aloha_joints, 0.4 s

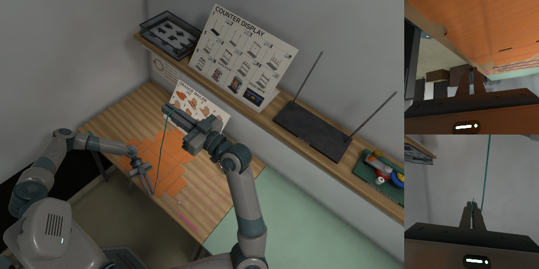R joints 109 39 -54 92 142 -50 -17, 518 -31 1677, 0 100 -2, -100 0 6, 5. L joints 54 45 -83 94 121 -51 -84, 505 81 855, -22 -79 -57, 96 -27 0, 11. Torso joints 790. Base. Camera 137 -395 2308, 49 29 -82, 64 -76 11
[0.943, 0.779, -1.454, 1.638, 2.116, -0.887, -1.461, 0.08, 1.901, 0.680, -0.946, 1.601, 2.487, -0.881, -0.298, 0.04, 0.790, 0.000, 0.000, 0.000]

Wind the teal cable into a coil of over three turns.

[0.944, 0.782, -1.459, 1.651, 2.107, -0.878, -1.449, 0.00, 1.898, 0.702, -0.981, 1.633, 2.514, -0.851, 0.404, 0.00, 0.791, 0.000, 0.000, 0.000]
